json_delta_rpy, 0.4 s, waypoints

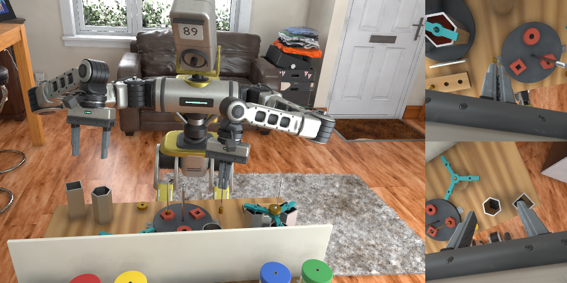R 437 -271 218, 34 -4 -94, -12 -99 0, 66. L 446 86 142, 23 -6 -97, -27 -96 0, 2. Base. Camera 1234 11 675, -89 4 -45, 2 100 6

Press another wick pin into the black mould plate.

{"right": {"position": {"x": 0.0, "y": -0.3, "z": -0.1}, "rotation": {"roll": 0.1, "pitch": 0.0, "yaw": 0.0}}, "left": {"position": {"x": 41.6, "y": -82.6, "z": -9.7}, "rotation": {"roll": -0.3, "pitch": 0.1, "yaw": -10.1}, "grip": 0.00}}
